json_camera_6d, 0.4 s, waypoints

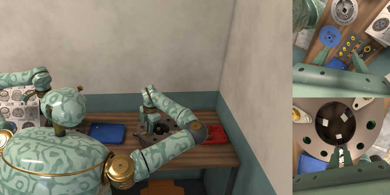R 15 160 1359, -2 84 54, 56 46 -69, 12. L -448 87 1285, -1 83 55, -41 -51 76, 66. Base. Camera 991, 2 -84 -55
{"right": {"position": [0.015, 0.160, 1.359], "rotation": [0.827, -0.292, 0.480, 0.561, 0.459, -0.688], "gripper": 0.012}, "left": {"position": [-0.448, 0.087, 1.285], "rotation": [-0.911, 0.217, -0.350, -0.412, -0.507, 0.757], "gripper": 0.066}, "base": [0.000, 0.000, 0.000]}

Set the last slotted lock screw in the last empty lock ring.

{"right": {"position": [0.016, 0.156, 1.356], "rotation": [0.827, -0.297, 0.476, 0.561, 0.464, -0.686], "gripper": 0.025}, "left": {"position": [-0.448, 0.087, 1.285], "rotation": [-0.911, 0.217, -0.350, -0.412, -0.507, 0.757], "gripper": 0.066}, "base": [0.000, 0.000, 0.000]}
